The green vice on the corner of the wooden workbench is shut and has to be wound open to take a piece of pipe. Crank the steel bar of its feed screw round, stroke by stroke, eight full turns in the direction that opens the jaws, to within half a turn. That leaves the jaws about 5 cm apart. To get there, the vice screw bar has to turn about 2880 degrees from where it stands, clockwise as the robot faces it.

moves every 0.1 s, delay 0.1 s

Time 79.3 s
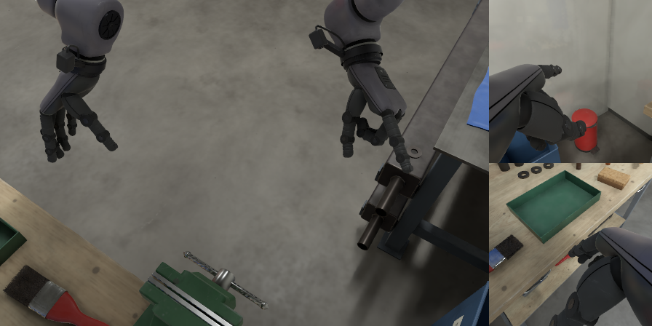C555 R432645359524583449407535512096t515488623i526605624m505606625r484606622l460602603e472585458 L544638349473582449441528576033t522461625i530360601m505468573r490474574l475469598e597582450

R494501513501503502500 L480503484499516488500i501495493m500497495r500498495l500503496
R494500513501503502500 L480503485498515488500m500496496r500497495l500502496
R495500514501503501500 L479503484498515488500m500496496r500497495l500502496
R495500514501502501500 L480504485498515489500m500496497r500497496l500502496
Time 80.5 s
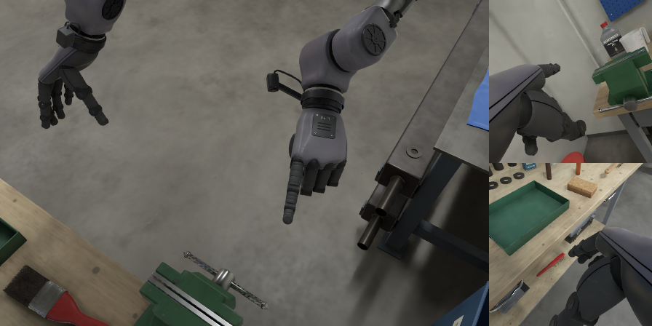C555 R426644375513586451406527523096t515488623i526605624m505606625r484606622l460602603e476589470 L519643331488587453517549586037t522461624i530357598m505460564r489463559l476475580e586589431

L493501494t500499499l500500495
L499500499t500498499l500500495
Ll500499495
Ll500499496
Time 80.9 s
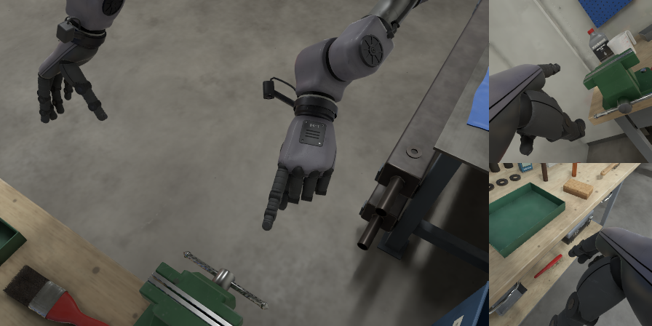C555 R425644377512586451407527523096t515488623i526605624m505606625r484606622l460602603e476589471 L517644329489587452523549584035t522459623i530357598m505460564r489462559l476475572e585589429

Lt500499499l500499496
R500501500 L500501500l500499496
R500503500e501503500 L500503500l500498496e501503499
R500508500e501508500 L500508500t500501501l500498496e501508500
R500514500e501514500 L500514500l500498496e501514500
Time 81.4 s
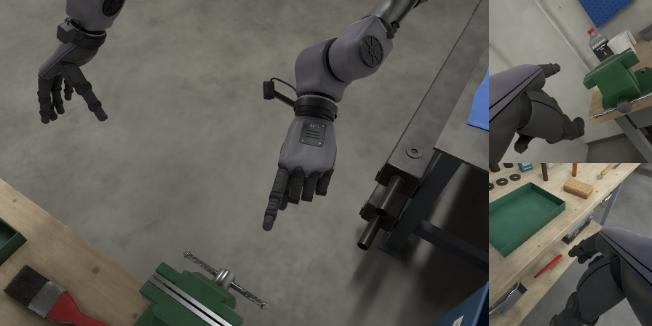C555 R425644376512586451407527523096t515488623i526605624m505606625r484606622l460602603e476589471 L517644329488587452523549584034t522458622i530357598m505460564r489462559l475473568e585589429

R500520500e501519500 L500520500l500498496e500519500
R500524500e500522500 L500524500l499498496e500522500
R500528500e500522499 L500528500l499498496e498523500
R500525500e500522500 L500525500l499498496e499522500
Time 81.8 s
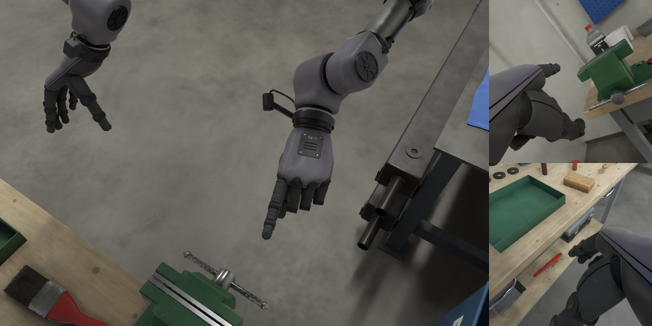C555 R425654376513586451407527523096t515488623i526605624m505606625r484606622l460602603e475599470 L517653329488587452523549584035t522459623i530357598m505460564r489462559l475470562e584599429

R499522500e500522500 L500522500l499497496e500522500
R500521500500501500500e501522500 L500521500t500499499l499497497e501522500
R500522500e501522500 L500522500l499497497e501522500
R500523500e501522500 L500523500l499497497e500522500
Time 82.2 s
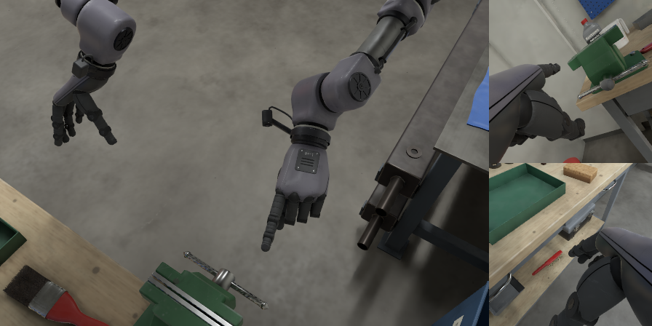C555 R425663377512586451407527524096t515488623i526605624m505606625r484606622l460602603e476608470 L517663330488587452523549584035t522458623i530357598m505460564r489462559l474467557e584608429

R500521500e500522500 L500521500t500501501e501522500
R500521500e500522500 L500521500t500501501e501522500
R500522500e500522500 L500522500e501522500
R500523500e500522500 L500522500e500522500
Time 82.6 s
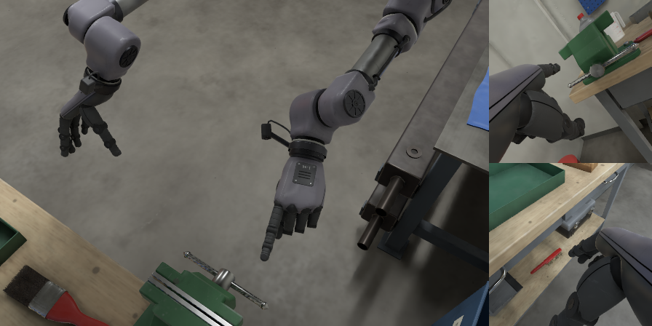C555 R425673377512586451407527524096t515488623i526605624m505606625r484606622l460602603e475617470 L517672329488587452523549584035t522459623i530357598m505460564r489462559l473464555e584617429

R500522500e500522500 L499522500e500522500
R500521500e501522500 L500521500e501522500
R500521500e501522500 L500522500e501522500
R500523500e500522500 L500523500e501522500
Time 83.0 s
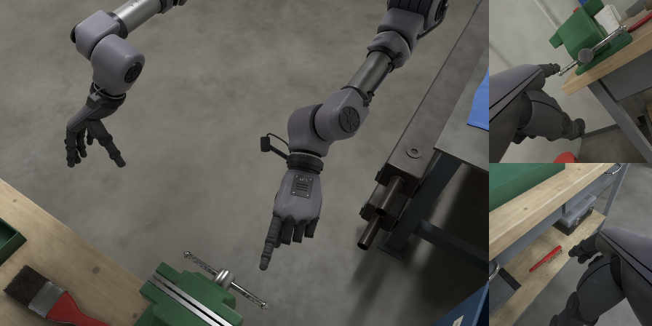C555 R425682377512586451407527524096t515488623i526605624m505606625r484606622l460602603e475626470 L517681330488587452523549584035t522459623i530357598m505460564r489462559l473464555e584626429

R500523500e500523500 L500523500e500522500
R500522500e500522500 L500522500e501522500
R500520500e501522500 L500520500e502522500
R500516500e501522501 L500516500t500501500e503521500
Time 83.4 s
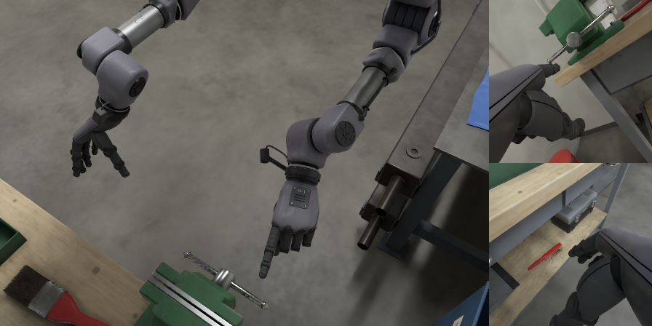C555 R425690377512586451407527524096t515488623i526605624m505606625r484606622l460602603e475633470 L517689329488587452523549584035t522458623i530357598m505460564r489462559l473464555e584633429

R500511500e501517501 L500511500e503516500
Re501508500 L500505500
R500502500
Lt500499500
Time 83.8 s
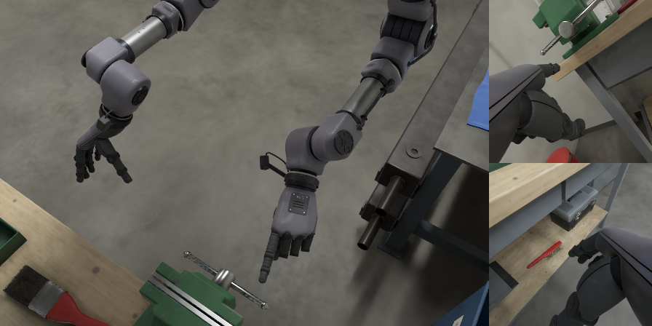C555 R425694377512586451407527524096t515488623i526605624m505606625r484606622l460602603e476639470 L517694329488587452523549584036t522459623i530357598m505460564r489462559l473464555e585640429

R500501500
hold
L499500498500501500500
L493499487
L486498474500501500500t500501500
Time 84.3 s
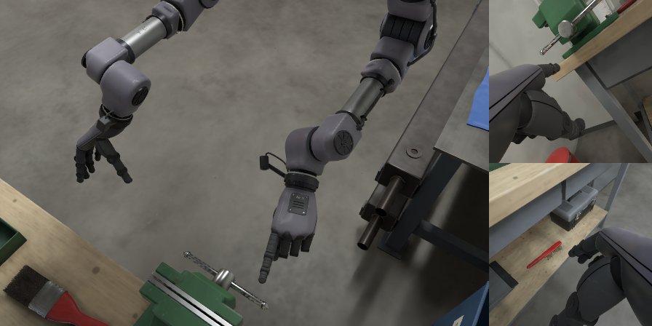C555 R425695377512586451407527524096t515488623i526605624m505606625r484606622l460602603e476639470 L517694329488587452523549584035t522458624i530357598m505460564r489462559l473464555e584640427

L484494467500501500500t500501500
L488490470
L496482480
L502473489
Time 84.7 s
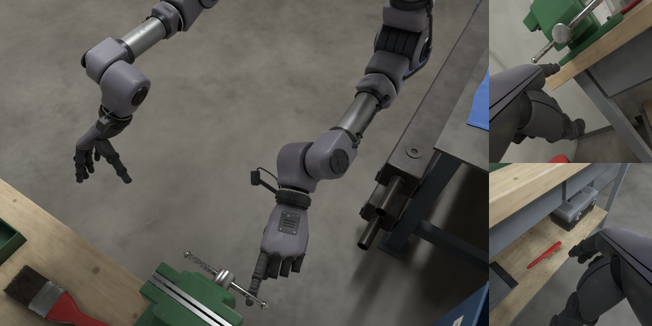C555 R425694376512586451407527524096t515488623i526605624m505606625r484606622l460602603e476639470 L511691317488587453524549584036t522459624i530357597m505460564r489462559l473464555e580640416

L500463500t500499500
L492456507i501496494
L477456513i501494493
L464463520t500499499i501494493
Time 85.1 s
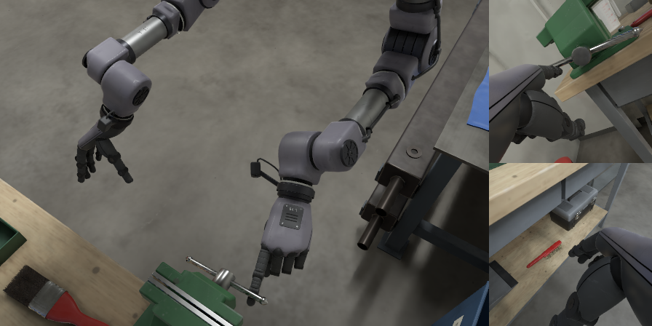C555 R426695377512586451407527524096t515488623i526605624m505606625r484606622l460602603e476639470 L511677318489588454524547585033t522459624i530363604m505460564r489462559l473464555e582640417

L455480527
L452498529
L458519525i501495493
L468536521t500499500i501495493
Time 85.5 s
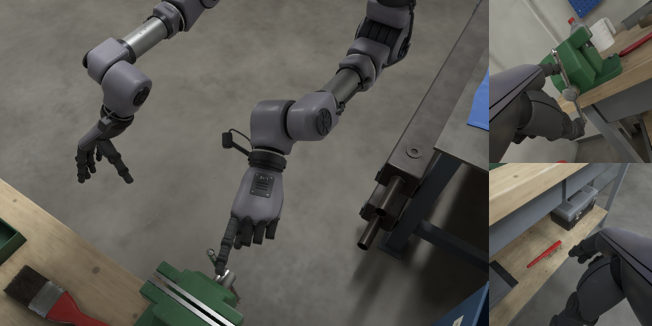C555 R426695376512586451407527524096t515488623i526605624m505606625r484606622l460602603e476639470 L497671326488587453522549585034t522458623i530359600m505460564r489462559l473464555e569641427

L484548513i501496493
L498553504i500498497
L515549493i499504506
L529542485t500501500i499505509
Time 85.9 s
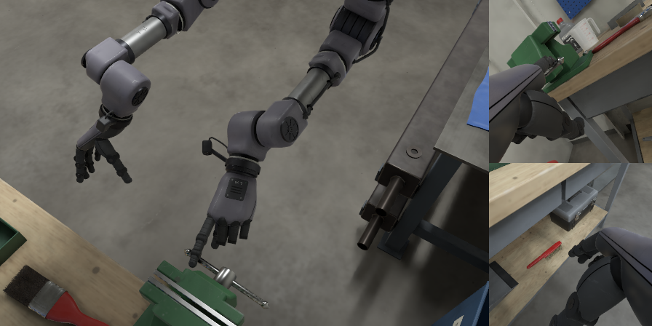C555 R425695377512586451407527524096t515488623i526605624m505606625r484606622l460602603e476639470 L489689331487587452523550583038t522457623i531349585m505460564r489462559l473464555e561641430

L541528477t500501500i499505509
L547511473t500502501i499507511
L546490472i498511514
L540472476i498514515
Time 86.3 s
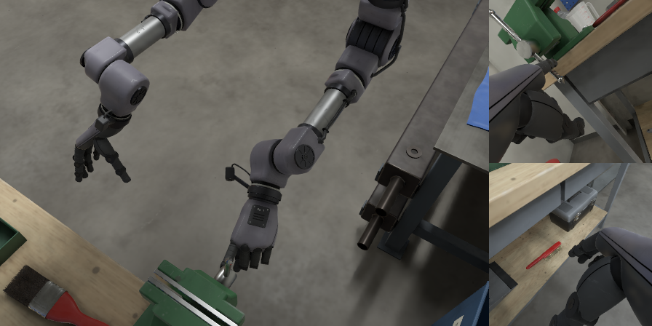C555 R425695377512586451407527524096t515488623i526605624m505606625r484606622l460602603e476639471 L504697322488587451526550583037t522458623i531354593m505460564r489462559l473464555e574641421

L526458484i499510510
L510450493i500501500
L491451504i501491491
L477454513i502487488
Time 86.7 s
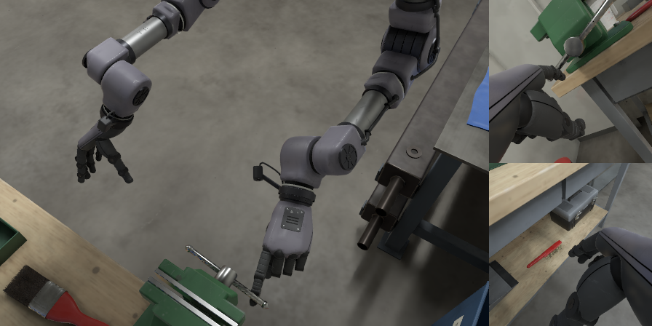C555 R426695377512586451407527524096t515488623i526605624m505606625r484606622l460602603e476639470 L513681318489588453525548584027t522459624i528374612m505460564r489462559l473464555e584639417

L463465521i502485487
L454479524
L449499527t500501500i502485487
L452517525i502485486
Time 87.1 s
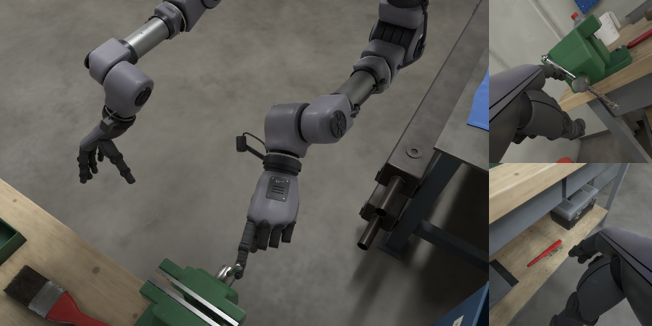C555 R427695376512586451407527524096t515488623i526605624m505606625r484606622l460602603e476639470 L502671326489588453521548585030t522459624i529368608m505460564r489462559l473464555e570641429

L465537521t500500499i502487485
L484548513t500500499i501489484
L502552502t500499500i501494491
L514548492i500503504
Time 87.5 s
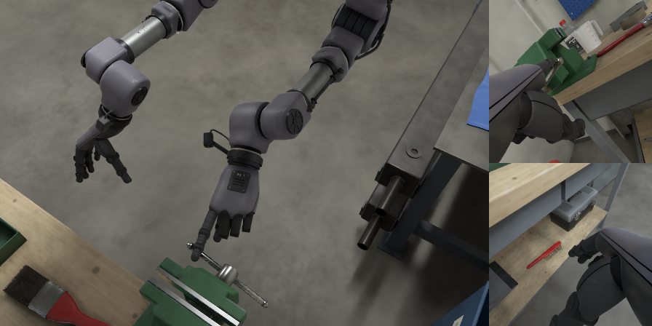C555 R425695377512586451407527524096t515488623i526605624m505606625r484606622l460602603e476639470 L490685333487587452523550584041t522459623i532347582m505460564r489462559l473464555e560641433

L529538483t500499500i498511517
L541526476i498510518
L547509472i498511517
L549490471i498513516
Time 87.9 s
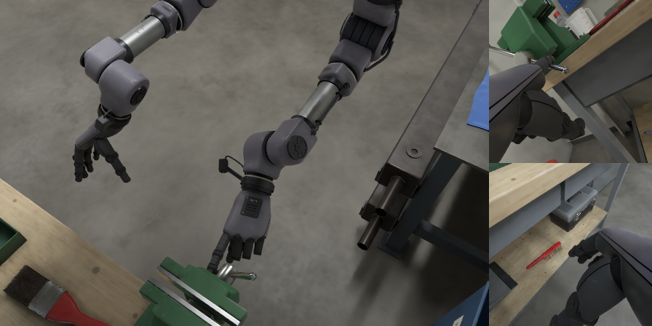C555 R424694377512586451407526524096t515488623i526605624m505606625r484606622l460602603e476639471 L500698326487586451526551582038t522458623i531350588m505460564r489462559l473464555e571641424

L539471476i498513515
L526457483t500499499i498513512
L506450494i500503503
L491448504i501489490
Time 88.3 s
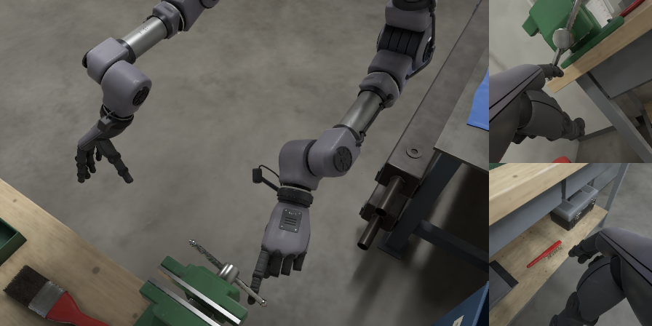C555 R425695377512586451407527524096t515488623i526605624m505606625r484606622l460602603e476639470 L514686319489587452525549583027t522457623i528372611m505460564r489462559l473464555e585639418

L475455514t500501501i502485487
L462464521t500501501i502484487
L453480525i502485487
L448497527i502485486
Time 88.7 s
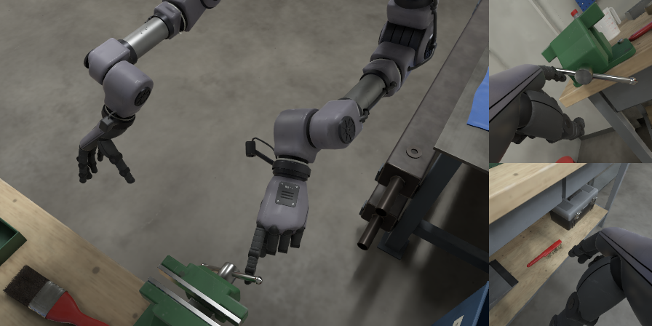C555 R427695376512586451407527524096t515488623i526605624m505606625r484606622l460602603e476639470 L507672325489588454522547585027t522458623i528372612m505460564r489462559l473464555e575641427

L453518525
L464533521i501494493
L482530514i501494493
Li501495493
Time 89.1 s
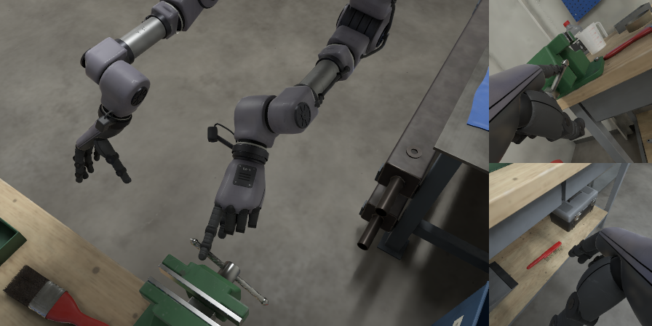C555 R425695377512586451407527524096t515488623i526605624m505606625r484606622l460602603e476639470 L491679334487587452522549584035t522458623i530358598m505460564r489462559l473464555e561641436

Li501495493
hold
Lt500501500i500498498
Li500500499
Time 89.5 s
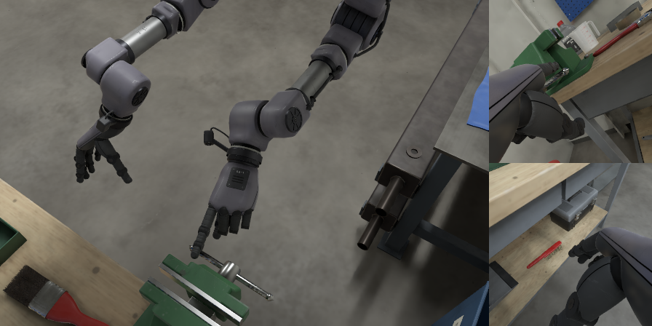C555 R425695377512586451407527524096t515488623i526605624m505606625r484606622l460602603e476639470 L490681335488587452524549584036t522458623i531354594m505460564r489462559l473464555e560641436

L502510499i500501501
L505530498i500503503
L513542493t500499500
L525543487i499508511
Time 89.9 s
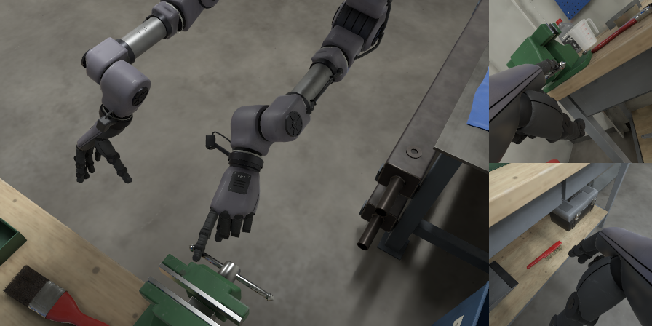C555 R425694376512586451407527524096t515488623i526605624m505606625r484606622l460602603e476639470 L491688334487587452524550583039t522459623i531351589m505460564r489462559l473464555e562641434

L538533478502499499500i499511514
L546515473i498513515
L547496472i498512513
L541478476i499510509
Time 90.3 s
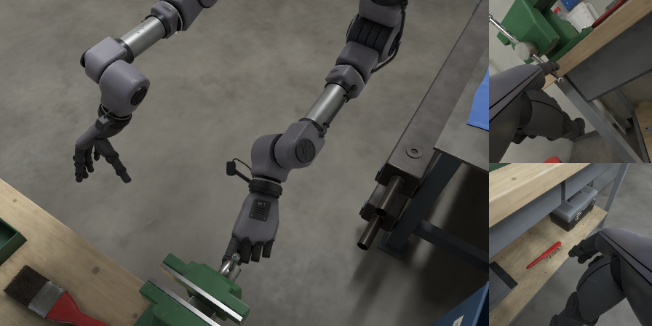C555 R425695377512586451407527524096t515488623i526605624m505606625r484606622l460602603e476639470 L504697325488587452526550583033t522458623i530360601m505460564r489462559l473464555e574641424

L531463481t500501500i500502501
L516451489i501492492
L499447499i502486487
L481450509
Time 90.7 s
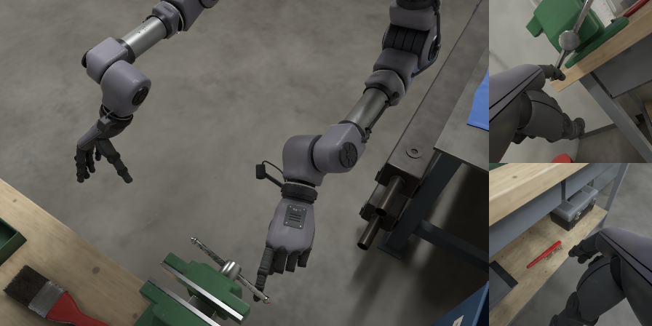C555 R426695377512586451407527524096t515488623i526605624m505606625r484606622l460602603e476639470 L515684320489588454525548584028t522458623i529371610m505460564r489462559l473464555e586639419

L466459517t500499500i502485486
L455473524i502486486
L451491527i502486485
L453510526i501491489
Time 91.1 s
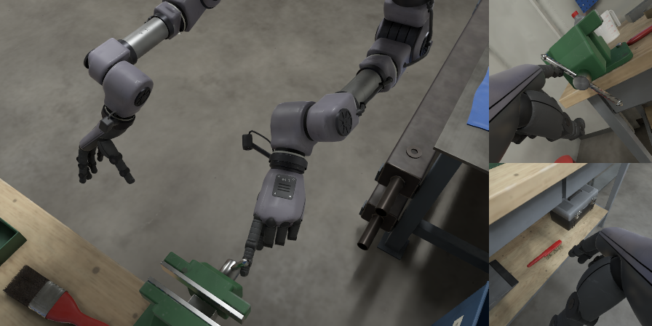C555 R426695376512586451407527524096t515488623i526605624m505606625r484606622l460602603e476639470 L505672328489588454522547585033t522458623i530361603m505460564r489462559l473464555e573641430

L463527522
L478542515i501495493
L494550506t500502500i500499497
L509551496i500504505
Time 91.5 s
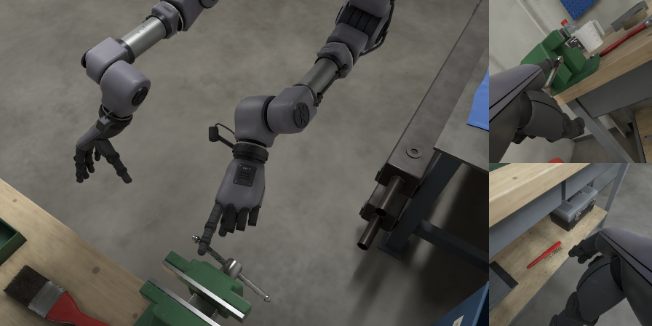C555 R425695377512586451407527524096t515488623i526605624m505606625r484606622l460602603e476639470 L492683335488587452522549584038t522457623i531349586m505460564r489462559l473464555e562641437

L523544486t500501500i498512516
L538532478i498512516
L546514473t500499500i498512516
L548495471i499510513
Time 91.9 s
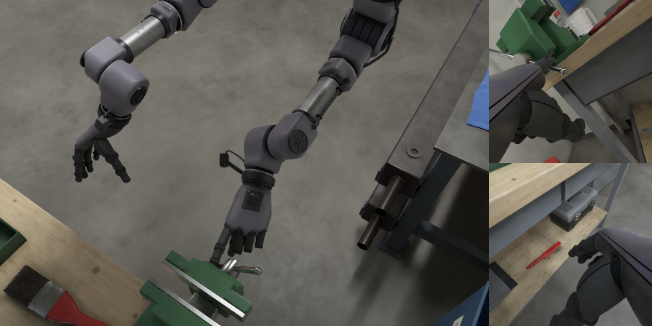C555 R424694377512586451407527524096t515488623i526605624m505606625r484606622l460602603e476639471 L500698330488587451526550583037t522459623i531354592m505460564r489462559l473464555e571641427

L541477476i499506508
L530461481i499506507
L513451490i500497498
L497448500i501489488
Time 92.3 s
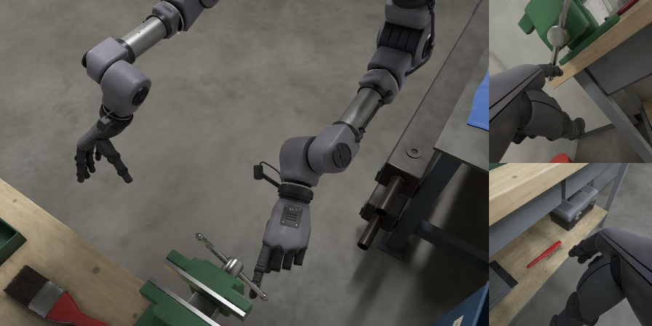C555 R425695377512586451407527524096t515488623i526605624m505606625r484606622l460602603e476639470 L515688321489588453525548584029t522458623i529368608m505460564r489462559l473464555e586639420

L481451510t500501501
L466459519i502487487
L455473524t500501500i502486485
L450492527i502487485
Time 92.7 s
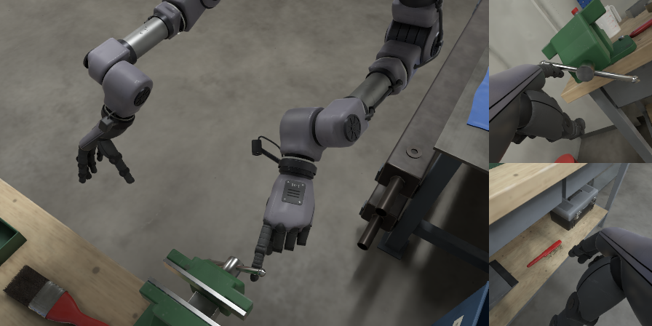C555 R426695376512586451407527524096t515488623i526605624m505606625r484606622l460602603e476639470 L509672327489588454523547585032t522459624i529364605m505460564r489462559l473464555e578641427

L455512526i501492490
L465530523t500499500i501495493
L479544515t500499500i501495493
L494551505t500499499i501495492
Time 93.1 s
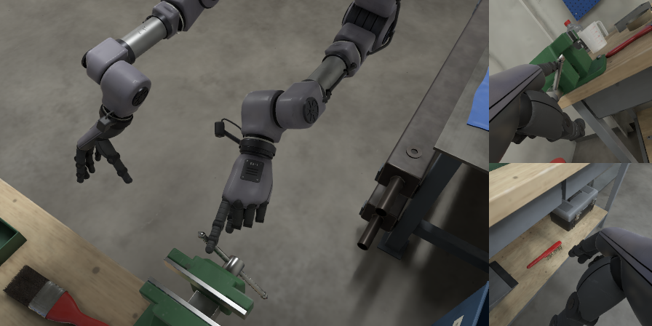C555 R425695376512586451407527524096t515488623i526605624m505606625r484606622l460602603e476639470 L494679336488587453522549584037t522459623i531353593m505460564r489462559l473464555e563640438

L509549495i501495492
L525542485i500499499
L537529477t500501501i499505509
L545512472i498511517
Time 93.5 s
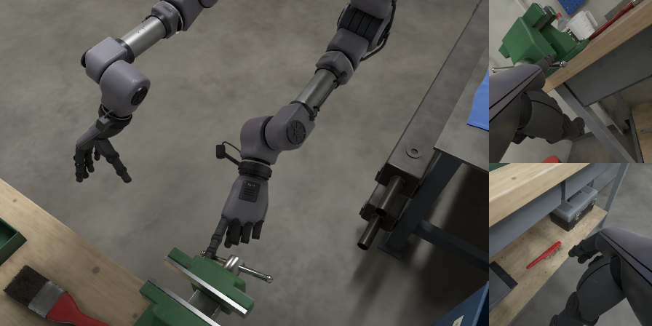C555 R424695377512586451407527524096t515488623i526605624m505606625r484606622l460602603e476639471 L498696333487586451525550583040t522458622i532345579m505460564r489462559l473464555e568641431

L546494471i498511517
L543475473i498512516
L531461480i498514515
L513449490i499510509
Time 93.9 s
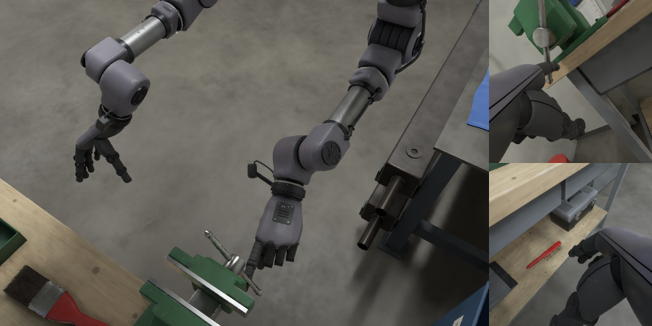C555 R425695377512586451407527524096t515488623i526605624m505606625r484606622l460602603e476639470 L515692324489587452526549583033t522459624i530361602m505460564r489462559l473464555e585640422

L495448501i500499498
L480452512i501491491
L467462519i502485488
L455474524t500501500
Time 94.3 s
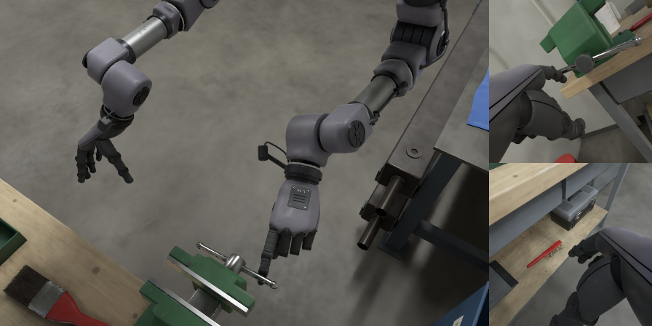C555 R426695377512586451407527524096t515488623i526605624m505606625r484606622l460602603e476639470 L515677325490588454524547585026t522459624i528376613m505460564r489462559l473464555e587639423

L456484522
L466490514t500500499i502485487
L482494505t500500499i502485486
Lt500499500i501489486
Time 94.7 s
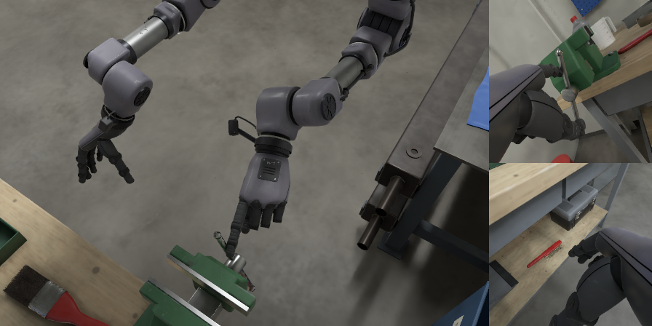C555 R424694377512586451407526524096t515488623i526605624m505606625r484606622l460602603e476639471 L500670333488588453522548585034t522459623i530361601m505460564r489462559l473464555e572641434

Li501495494
Lt500499500i500501500
Li500503505
L499499500
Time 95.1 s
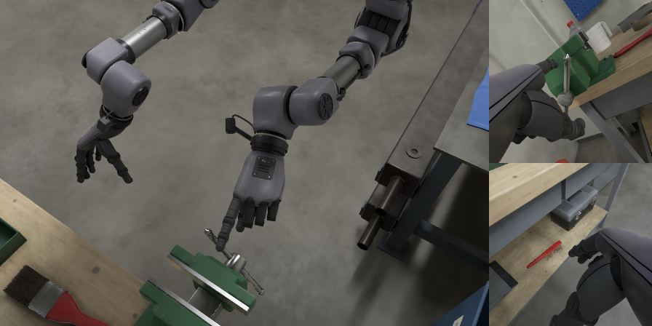C555 R425695377512586451407527524096t515488623i526605624m505606625r484606622l460602603e476639470 L501670333488587453524549584037t522458623i531354593m505460564r489462559l473464555e572641434

hold
Li500501501
L499500500
hold
